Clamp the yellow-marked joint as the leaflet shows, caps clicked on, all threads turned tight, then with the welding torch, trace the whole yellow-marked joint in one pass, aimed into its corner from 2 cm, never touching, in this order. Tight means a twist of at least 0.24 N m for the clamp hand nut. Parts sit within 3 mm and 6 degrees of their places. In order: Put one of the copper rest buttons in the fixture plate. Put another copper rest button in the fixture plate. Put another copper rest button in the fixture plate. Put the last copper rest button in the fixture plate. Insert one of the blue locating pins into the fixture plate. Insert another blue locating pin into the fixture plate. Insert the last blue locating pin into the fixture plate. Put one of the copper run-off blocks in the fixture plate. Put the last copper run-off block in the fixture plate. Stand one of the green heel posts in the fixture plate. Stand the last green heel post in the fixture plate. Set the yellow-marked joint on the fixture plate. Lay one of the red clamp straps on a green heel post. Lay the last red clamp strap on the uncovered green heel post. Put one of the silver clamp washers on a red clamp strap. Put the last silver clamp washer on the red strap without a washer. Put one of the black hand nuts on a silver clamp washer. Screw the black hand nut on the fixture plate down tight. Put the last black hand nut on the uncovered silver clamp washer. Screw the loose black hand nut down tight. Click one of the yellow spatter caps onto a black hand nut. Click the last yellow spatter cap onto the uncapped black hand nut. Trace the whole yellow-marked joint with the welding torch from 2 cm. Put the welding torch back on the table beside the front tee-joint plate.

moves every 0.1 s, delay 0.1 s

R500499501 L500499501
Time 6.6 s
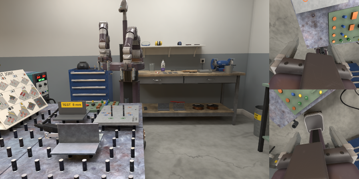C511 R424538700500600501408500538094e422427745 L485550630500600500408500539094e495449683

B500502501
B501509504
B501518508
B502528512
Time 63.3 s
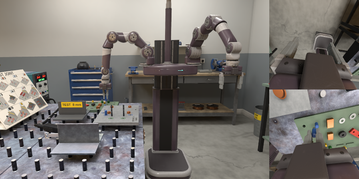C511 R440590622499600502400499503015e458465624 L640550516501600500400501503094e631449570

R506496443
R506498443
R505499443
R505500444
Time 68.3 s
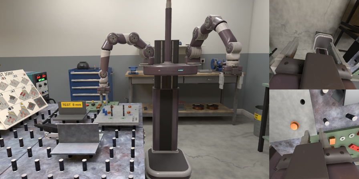C511 R439595606501600499400501503031e458470612 L640550516500600500400500503094e631449570

R495509548
R496508536
R498505522
R500502510
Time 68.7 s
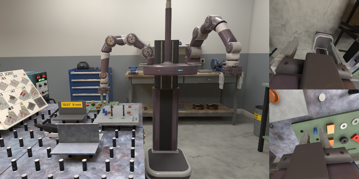C511 R437599625500600499400500503034e454474627 L640550516500600500400500503094e631449570

hold
hold
hold
R500505501
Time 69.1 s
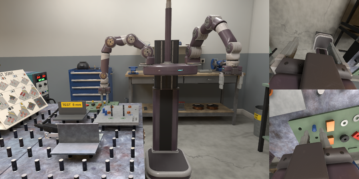C511 R437600627500600500400500503034e454475628 L640550516500600500400500503094e631449570

R500511502
R501514502
R501513501501500500500
R501512501
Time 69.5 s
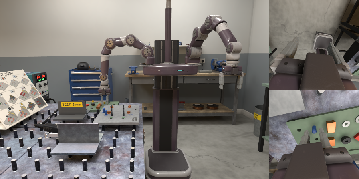C511 R437604627500600500400500503034e453478629 L640550516500600500400500503094e631449570

R501511501500500500500
R501506501
hold
hold
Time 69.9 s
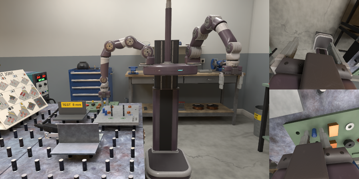C511 R437608627500600500400500503034e452483628 L640550516500600500400500503094e631449570

R501499500500500500473
hold
hold
R501499501
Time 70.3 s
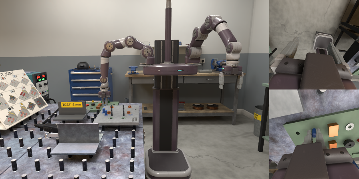C511 R437608627500600500400500503015e452483628 L640550516500600500400500503094e631449570

R501498501
R501491501
R501483500
R503477498
R506476494
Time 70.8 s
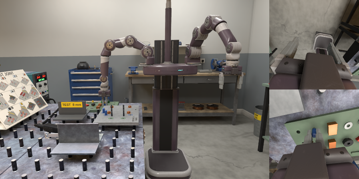C511 R437605627500600500400500503015e452480628 L640550516500600500400500503094e631449570

R512475485
R519474476
R525473467
R530474461
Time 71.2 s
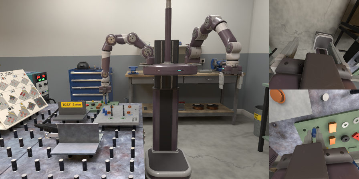C511 R441595621500600501400500503015e456469623 L640550516501600500400501503094e631449570

R533479457
R535485455
R536492453
R536497453
